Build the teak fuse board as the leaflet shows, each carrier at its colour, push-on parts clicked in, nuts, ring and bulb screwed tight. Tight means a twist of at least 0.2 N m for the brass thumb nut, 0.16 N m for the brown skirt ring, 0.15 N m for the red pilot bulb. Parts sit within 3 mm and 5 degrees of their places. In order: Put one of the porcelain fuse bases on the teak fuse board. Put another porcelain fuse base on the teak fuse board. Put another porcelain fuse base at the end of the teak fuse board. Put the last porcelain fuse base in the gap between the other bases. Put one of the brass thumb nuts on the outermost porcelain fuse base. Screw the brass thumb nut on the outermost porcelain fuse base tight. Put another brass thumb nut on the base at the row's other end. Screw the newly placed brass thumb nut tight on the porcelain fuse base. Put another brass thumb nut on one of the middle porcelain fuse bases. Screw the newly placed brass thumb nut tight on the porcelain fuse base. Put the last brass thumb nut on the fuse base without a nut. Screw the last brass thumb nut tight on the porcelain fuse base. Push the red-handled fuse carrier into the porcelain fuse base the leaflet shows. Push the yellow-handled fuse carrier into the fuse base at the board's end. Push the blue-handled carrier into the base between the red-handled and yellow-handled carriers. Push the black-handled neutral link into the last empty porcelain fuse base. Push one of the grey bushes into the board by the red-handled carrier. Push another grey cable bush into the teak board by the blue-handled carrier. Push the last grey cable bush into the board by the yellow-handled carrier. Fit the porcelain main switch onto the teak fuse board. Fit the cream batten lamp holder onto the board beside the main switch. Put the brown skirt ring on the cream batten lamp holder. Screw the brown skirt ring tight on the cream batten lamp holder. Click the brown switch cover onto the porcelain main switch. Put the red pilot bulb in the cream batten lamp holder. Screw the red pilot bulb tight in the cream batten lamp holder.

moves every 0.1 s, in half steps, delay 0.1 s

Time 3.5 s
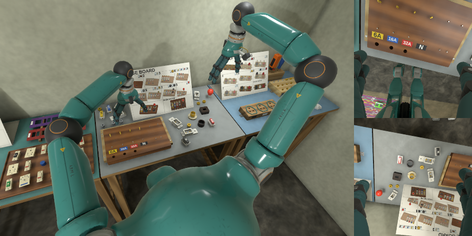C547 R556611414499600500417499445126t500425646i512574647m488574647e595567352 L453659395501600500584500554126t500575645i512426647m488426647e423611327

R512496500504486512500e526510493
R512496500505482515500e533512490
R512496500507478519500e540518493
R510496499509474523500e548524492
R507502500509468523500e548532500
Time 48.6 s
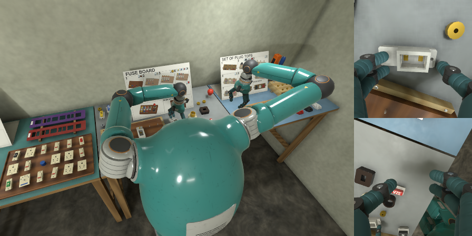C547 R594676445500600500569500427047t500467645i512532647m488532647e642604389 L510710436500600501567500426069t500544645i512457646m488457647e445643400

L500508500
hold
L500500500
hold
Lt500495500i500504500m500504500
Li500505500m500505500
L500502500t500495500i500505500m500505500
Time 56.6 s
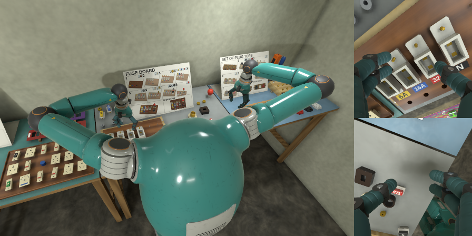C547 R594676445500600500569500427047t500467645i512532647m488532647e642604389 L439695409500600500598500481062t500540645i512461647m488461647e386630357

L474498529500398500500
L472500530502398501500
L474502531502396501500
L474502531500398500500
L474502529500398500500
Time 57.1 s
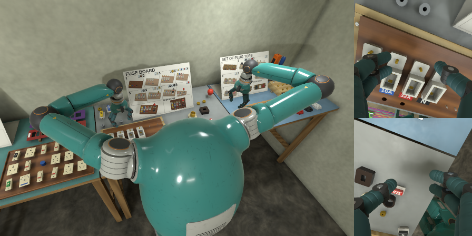C547 R594676445500600500569500427047t500467645i512532647m488532647e642604389 L432694417500600500572500569062t500540645i512461647m488461647e387631358

L474500529502398501500t500496500i500504500m500504500e504496508
L474502531502398501500t500489500i500511500m500511500e505496508
L474504531500398500500t500491499i500507499m500507499e505500508
L475506527500402500500t500498500i500502500m500502500
L478508526500410500500t500498500i500502500m500502500
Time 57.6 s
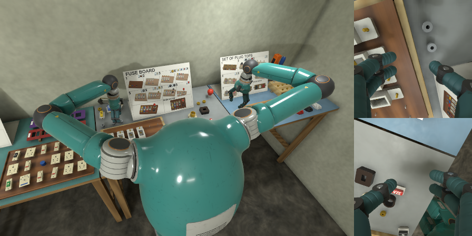C547 R594676445500600501569500427047t500467645i512532647m488532647e642604389 L425695425500600499487501599046t500532645i512469646m488468646e388631360

L482506521502424501500t500486497i500512498m500512498
L486508516502442501500t500497500i500503500m500503500
L491510512500462500500t500493499i500506499m500506499
L495512507500478500500t500505502i500497501m500497501
L497508503i500498501
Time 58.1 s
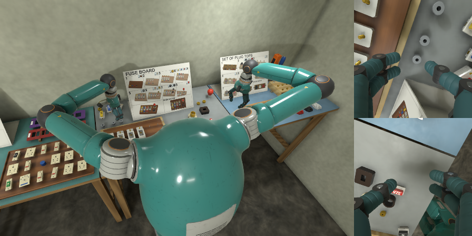C547 R594676445500600500569500427047t500467645i512532647m488532647e642604389 L421697429500600499437500577034t500525644i512474646m488474646e389633362

Lt500504501
L500498500500500500500
hold
hold
B503505500
B507513500
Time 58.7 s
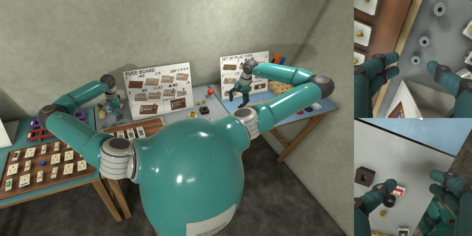C547 R594676445500600500569500427047t500467645i512532647m488532647e642604389 L421698429500600500435500576040t500529645i512472647m488472646e390633362

L496502500 B511521500
B512523501
B510519501
B506510500
hold
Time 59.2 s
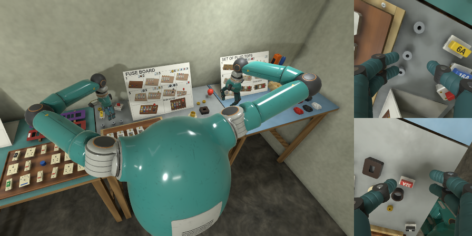C547 R581676447500600500569500427047t500467645i512532647m488532647e630604390 L409698431500600500435501576040t500529645i512472647m488472646e378633364

hold
hold
hold
hold
hold
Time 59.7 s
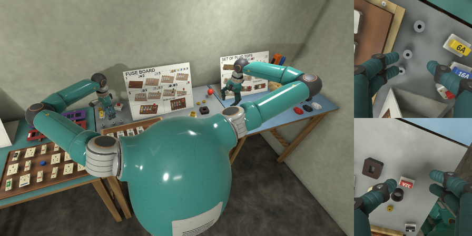C547 R583676447500600500569500427047t500467645i512532647m488532647e631604390 L410698431500600500435500576040t500529645i512472647m488472646e379633364

hold
L489500513501492498500
L472502528503482499500
L456506550503472497500
L443506566504462495500
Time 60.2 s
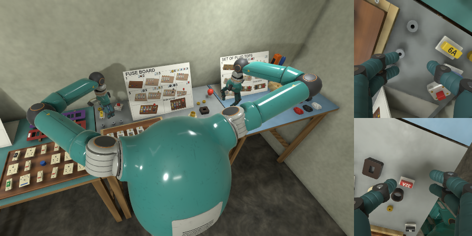C547 R583676447500600500569500427047t500467645i512532647m488532647e631604390 L406698435501600500428500570040t500529645i512472647m488472646e379634365

L431508581506454496500
L426512583508450496500
L437514571507458498500
L452512555506468500500
L466510539506478500500
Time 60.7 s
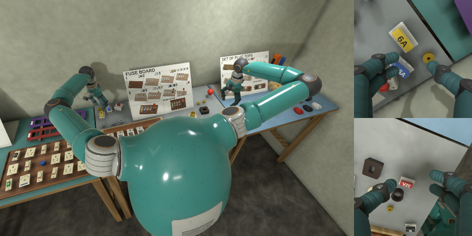C547 R583676447500600500569500427047t500467645i512532647m488532647e631604390 L388702456503600506406501535040t500529645i512472647m488472646e389637378

L478512526504484501500
L487512517502490501500
L492508510
L497504503
hold
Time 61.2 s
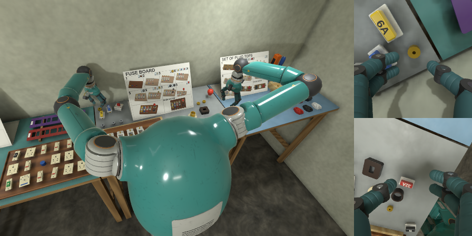C547 R583676447500600500569500427047t500467645i512532647m488532647e631604390 L384704460503600508404500527040t500529645i512472647m488472646e393639381

hold
hold
L498508499
L498518499
L500530500
L500538500
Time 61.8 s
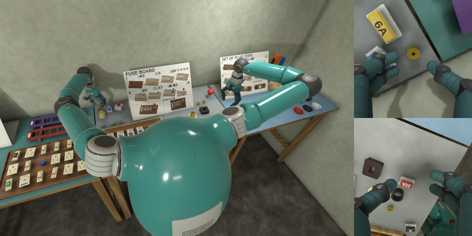C547 R583676447500600500569500427047t500467645i512532647m488532647e631604390 L384706460503600508404500527040t500529645i512472647m488472646e393641381

L500538500
L498530499
L500522500
L500514500
hold
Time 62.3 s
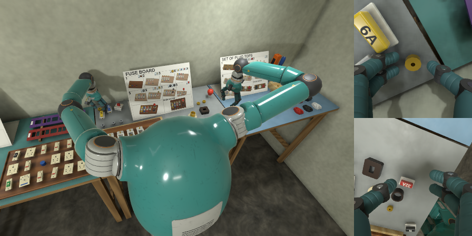C547 R583676447500600500569500427047t500467645i512532647m488532647e631604390 L384715459503600508404500527040t500529645i512472647m488472646e395644382

hold
hold
L500502500t500495500i500505500m500505500
L500504500
Lt500495500i500505500
Lt500495500i500505500m500505500
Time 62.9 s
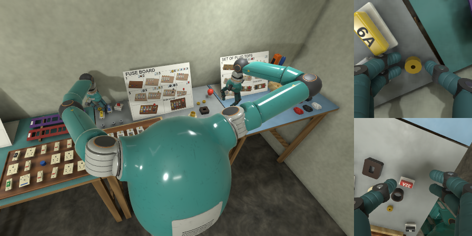C547 R583676447500600500569500427047t500467645i512532647m488532647e631604390 L384715459503600508404500527032t500525645i512476647m488476646e395645382

L500500500t500495500i500505500m500505500
Lt500495500i500505500m500505500
Lt500495500i500505500m500505500
Lt500495500i500505500m500505500
Lt500495500i500505500m500505500
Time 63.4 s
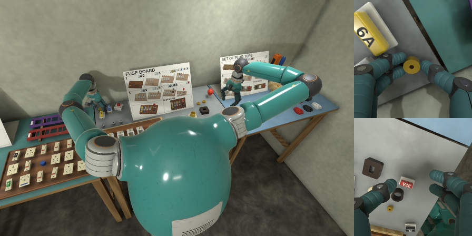C547 R583676447500600500569500427047t500467645i512532647m488532647e631604390 L384715459503600508404500527018t500518646i512483647m488483647e395645382

Lt500499500i500501500m500501500
Lt500494497i500504498m500504498
Lt500489495i500508497m500507497
Lt500486494i500510496m500510496
Lt500488495
Lm500511496
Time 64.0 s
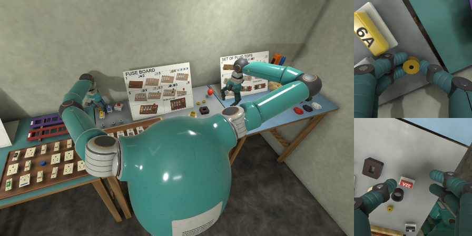C547 R583676447500600500569500427047t500467645i512532647m488532647e631604390 L384715459503600508404500527015t500516645i512484646m488483646e395645382

hold
hold
L500490500
L501480498
L501468496502508501500
L505464493500518500500
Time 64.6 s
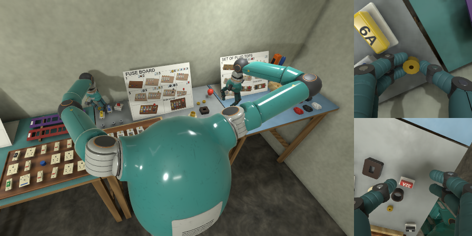C547 R583676447500600500569500427047t500467645i512532647m488532647e631604390 L384713459502600508404500527015t500516645i512485646m488484646e394643382

L507462486500532500500
L513468477500544500500
L516472470500552500500
L520476463500556500500
L525478452498568499500
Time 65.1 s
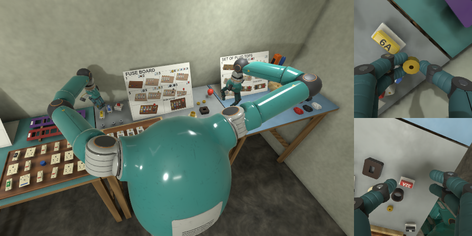C547 R583676447500600500569500427047t500467645i512532647m488532647e631604390 L387704455505600508417499556015t500516645i512485646m488484646e388639376

L530480443498580499500
L535482434500588500500
L540486427500596500500
L541490426498600499500
L541492426498600499500
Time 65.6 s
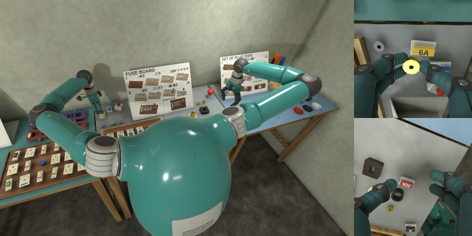C547 R583676447500600500569500427047t500467645i512532647m488532647e631604390 L396699439508600503478499598015t500516645i512485646m488484646e379636364

L541492424498600499500
L543494424498600499500
L543496424500600500500
L541498426500598500500
L539500429498594499500
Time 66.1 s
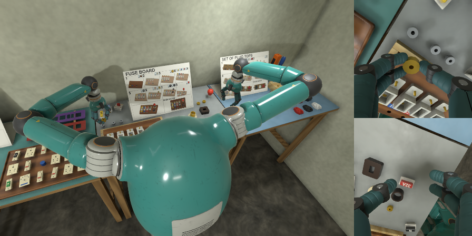C547 R583676447500600500569500427047t500467645i512532647m488532647e631604390 L407697418506600495565500576015t500516645i512485646m488484646e373633353

L537500435498588499500
L531502445498574499500e494490483
L522506457498556499500
L515508471498534499500
L510510485498518499500
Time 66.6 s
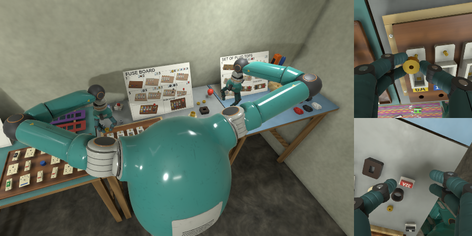C547 R583676447500600500569500427047t500467645i512532647m488532647e631604390 L416698402501600492599500513015t500516645i512485646m488484646e371631347

L505506493500508500500
hold
L501500498
hold
hold
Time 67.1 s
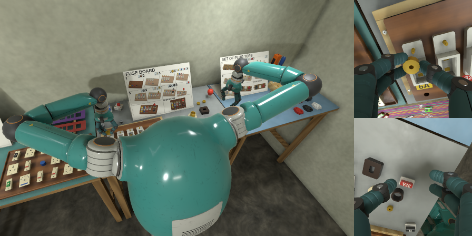C547 R583676447500600500569500427047t500467645i512532647m488532647e631604390 L417699400501600491600500504015t500516645i512485646m488484646e371632347

hold
L500502504
L502504507
L501504509
L500504511
L501506509
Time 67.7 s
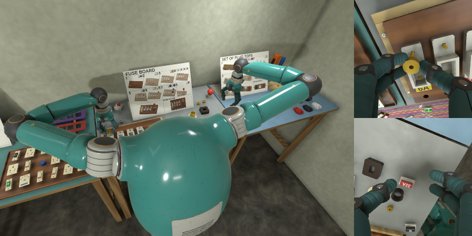C547 R583676447500600500569500427047t500467645i512532647m488532647e631604390 L417700401501600491600500504015t500516645i512485646m488484646e371633348

L500508504
L499508502
L500508500
L500510500
L500510500
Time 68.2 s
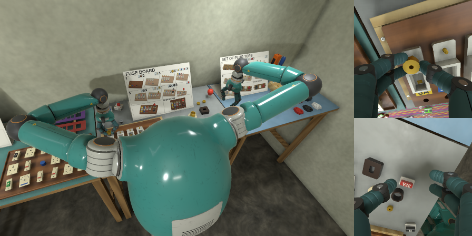C547 R583676447500600500569500427047t500467645i512532647m488532647e631604390 L417702402501600491600500504015t500516645i512485646m488484646e371634349

L500510500
L500510500
L500510500
L500508500
L500508500
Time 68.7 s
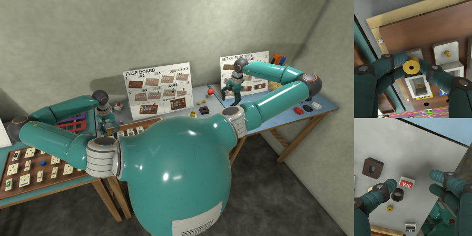C547 R583676447500600501569500427047t500467645i512532647m488532647e631604390 L417704402501600491600500504015t500516645i512485646m488484646e372635349

L500500500
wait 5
L500500500t500493498i500506498m500506498
L500498500t500499500i500501500m500501500
Lt500501500i500499500m500499500
L500496500t500502500i500497500m500498500
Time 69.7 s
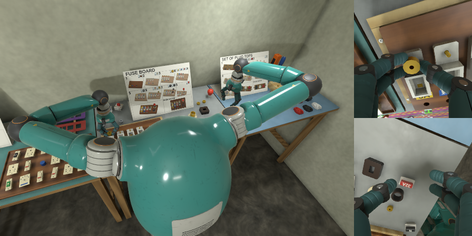C547 R583676447500600500569500427047t500467645i512532647m488532647e631604390 L417704402501600491600500504016t500517645i512485646m488483646e372635349

L500488500t500503500i500496500m500497500
L500480500t500494498i500504499m500504499
L503480497508500501500t500481492i500515495m500515495
L508484496516492502500t500470485i500524490m500524490
L504492500515454501500t500502502i500498501m500500501
